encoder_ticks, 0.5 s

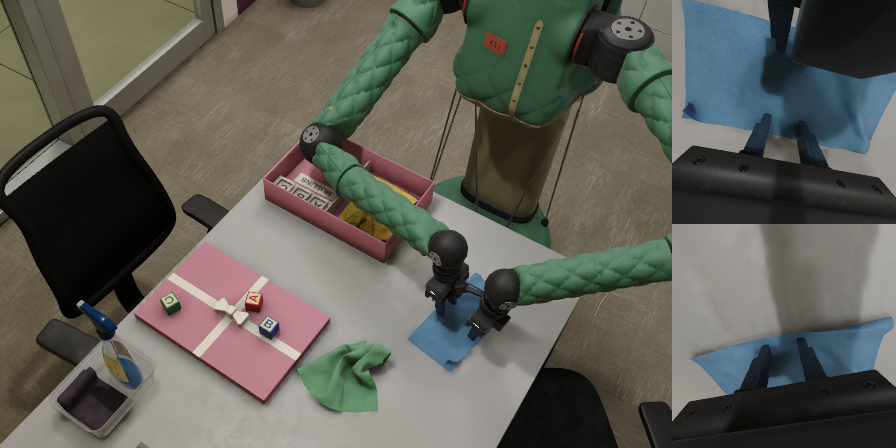R joints 60 12 -72 94 -119 93 173, 722 174 776, 3 14 -99, -99 16 0, 37. L joints 87 54 -105 106 88 -68 -47, 737 269 776, -2 -14 -99, -99 15 0, 36. Torso joints 619. Base. Camera 1670 474 2324, -51 -34 -79, -56 83 1
2728,2187,1230,3116,694,3108,4014,37,3035,2657,849,3253,3053,1280,1514,36,619,0,0,2048

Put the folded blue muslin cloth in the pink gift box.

2725,2185,1228,3110,692,3105,4010,34,3030,2654,849,3247,3052,1283,1511,36,618,0,0,2048
